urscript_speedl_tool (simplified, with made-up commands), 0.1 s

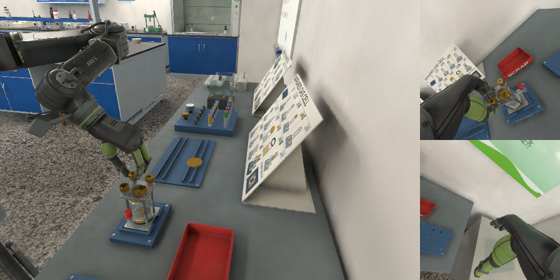R -298 43 42, 0 100 0, 90 0 -44, 96, tips 15 -12 123, 21 106 124, 4 106 125, -13 107 122, -28 104 102. L -174 331 450, 9 99 8, -99 8 12, 10, tips 15 -34 124, 24 -61 124, 6 -58 125, -10 -42 56, -22 -42 51. Base. Camera 467, 1 48 88, 100 -1 0

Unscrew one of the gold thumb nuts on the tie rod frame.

right: speedl(in_tool([-0.005, 0.003, 0.002, 0.00, 0.00, 0.00]), a=5)
right: rq_move(0)
right: set_thumb([0.000, 0.000, 0.000])
right: set_index([0.000, 0.000, 0.000])
right: set_middle([0.000, 0.000, 0.000])
right: set_ring([0.000, 0.000, 0.000])
right: set_little([0.000, 0.000, 0.000])
left: speedl(in_tool([0.007, 0.001, -0.002, -0.25, -0.21, -2.17]), a=5)
left: rq_move(255)
left: set_thumb([0.000, 0.000, 0.000])
left: set_index([0.000, 0.000, 0.000])
left: set_middle([0.000, 0.000, 0.000])
left: set_ring([0.000, 0.000, 0.000])
left: set_little([0.000, 0.000, 0.000])
set_base([0.000, 0.000, 0.00])
